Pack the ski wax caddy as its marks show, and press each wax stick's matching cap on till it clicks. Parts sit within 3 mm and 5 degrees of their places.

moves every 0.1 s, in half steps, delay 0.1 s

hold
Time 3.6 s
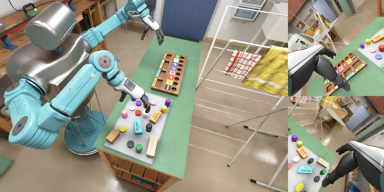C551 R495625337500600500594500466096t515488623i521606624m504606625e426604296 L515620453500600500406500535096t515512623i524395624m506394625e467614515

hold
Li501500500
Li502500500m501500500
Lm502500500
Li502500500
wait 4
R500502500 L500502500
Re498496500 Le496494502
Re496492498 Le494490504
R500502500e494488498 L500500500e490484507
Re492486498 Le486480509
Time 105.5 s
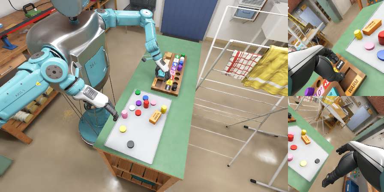C551 R464625327500600500595500469096t515488623i521606624m504606625e382603298 L534675428500600500417500556045t515483624i524423625m506423625e506616516

L426500417500504500500
L426500419500504500500e518510418
L424500419500504502500e514508412
L424500419500506500500e508512406
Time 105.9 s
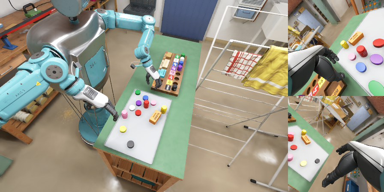C551 R464625327500600500595500469096t515488623i521606624m504606625e382603298 L519675411500600500419500558045t515483624i524423625m506423625e510619500

L424500417e504512406
L426500419500504500500e496510400
L426500419500504500500e488510400
L424500419500504500500e480512400
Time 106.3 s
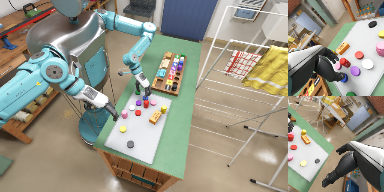C551 R464625327500600500595500469096t515488623i521606624m504606625e383603298 L503675393500600500421500561045t515483624i524423625m506423625e511621480

L424500417500504500500e472510401
L426504419500504500500e466510405
L431508423500504500500e458526415
L437512431498504500500e455542429
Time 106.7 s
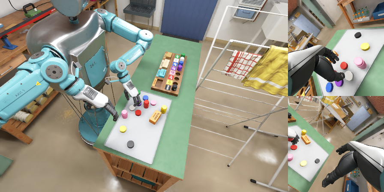C551 R464625327500600500595500469096t515488623i521606624m504606625e382603298 L487675376500600500422500563045t515483624i524423625m506423625e505623458

L453518451498504500500e461546455
L473520473e472540477
L488514488500502500500e484526492
hold
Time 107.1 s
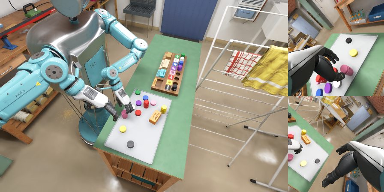C551 R464625327500600500595500469096t515488623i521606624m504606625e383603298 L478679367500600500424500565045t515483624i524423625m506423625e497632447

hold
hold
L502514500
L502528500e492526508
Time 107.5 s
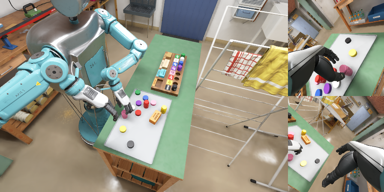C551 R464625327500600500595500469096t515488623i521606624m504606625e382603298 L478679367500600500424500565045t515483624i524423625m506423625e496633447

L500540500498500502500e486542510
L500542500t500497500i500503500m500502500e486538510
L500534500500500500500t500495500i500505500m500505500e488528506
L500522500t500495500i500505500e490522504
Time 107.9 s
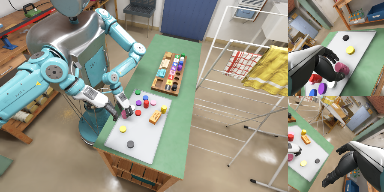C551 R464625327500600500595500469096t515488623i521606624m504606625e382603298 L478687367499600500424500565043t515482624i524425625m506424625e494639449

L500512500t500496500i500505500m500505500
L502504500t500496500i500505500m500505500
Li500505500m500505500
Lt499500500i500503500m500505500
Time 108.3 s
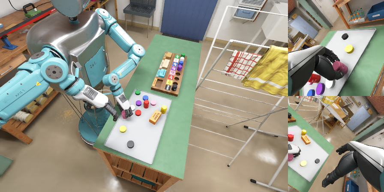C551 R464625327500600500595500469096t515488623i521606624m504606625e382603298 L478689367500600500424500565031t516478624i524431626m506431625e493642449

Lt500496499m500501499
Lt501485497i499507498m500505498
Lt502475493i498511496m500509496
Lt502474492i498513496m499511496
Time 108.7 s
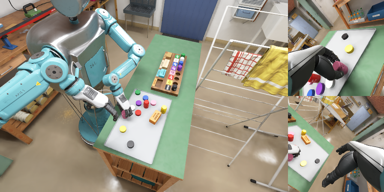C551 R464625327500600500595500469096t515488623i521606624m504606625e382603298 L478690367500600500424500565029t515476624i524432626m506432625e493642449

Lt502474492i498514496m499512496
L500492500t502475492
L500476502
L506452506
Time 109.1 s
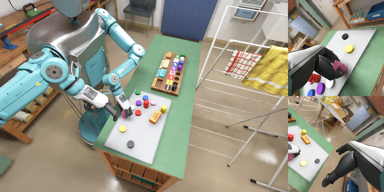C551 R464625327500600500595500469096t515488623i521606624m504606625e382603298 L478688367500600500424500565027t515475624i524433625m506432625e493642449

L516430514
L531422529e538450521
L549428547500498500500e551438541
L563444563500494500500e549452563
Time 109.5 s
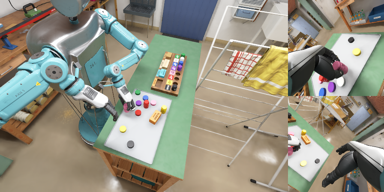C551 R464625327500600500595500469096t515488623i521606624m504606625e382603298 L483674371500600499424500565027t515475624i524433625m505433625e498636451

L571466573500494500500e542474579
L575484577502496500500
L577494577502496500500
L577500577500494500500e514506594
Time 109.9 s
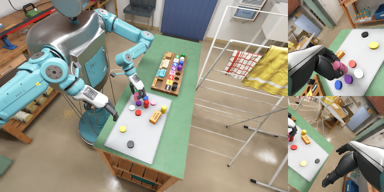C551 R464625327500600500595500469096t515488623i521606624m504606625e382603298 L498668387500600500422500562027t515475624i524433625m505433625e507629467

L577502577500494500500
L578502579502494500500
L580500578
L579500577500496500500
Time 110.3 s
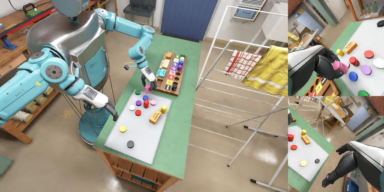C551 R464625327500600500595500469096t515488623i521606624m504606625e382603298 L515668403500600500419500559027t515475624i524433625m505433625e509629487

L577500577500496500500
L578500579500496500500e487482578
L578500579500496500500e485480572
L579500577500496500500e483482564
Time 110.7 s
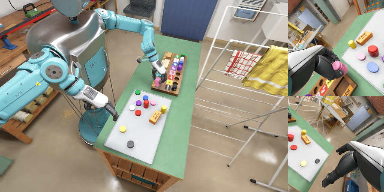C551 R464625327500600500595500469096t515488623i521606624m504606625e382603298 L531668420500600500418500557027t515475624i524433625m505433625e507627505

L579500577500496500500
L578500579502496500500
L578500579502496500500
L577500577500496498500
